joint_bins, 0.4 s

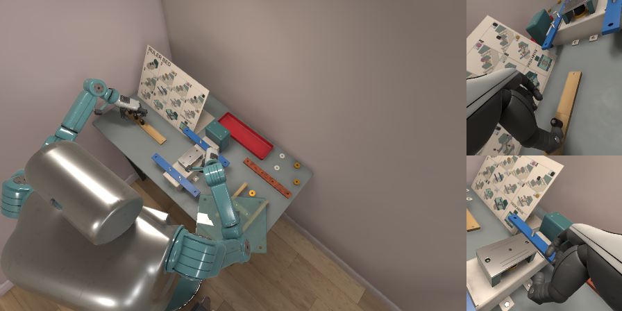R joints 19 22 -24 130 22 -86 45, 438 -113 123, 1 36 -93, 100 1 2, 20, tips 16 22 107, 17 72 108, 6 44 74. L joints 47 31 -20 74 68 -86 -51, 554 264 100, -3 -1 -100, -45 89 1, 35, tips 16 -9 119, 16 -74 107, 6 -44 74. Torso joints 319. Base. Camera 19 -303 1120, 44 7 -90, 30 -95 7

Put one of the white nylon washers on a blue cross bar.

129 164 157 89 179 162 79 54 128 128 128 128 128 128 128 128 128 113 126 135 147 87 158 208 60 128 124 126 129 135 127 128 128 128 128 128 128 128
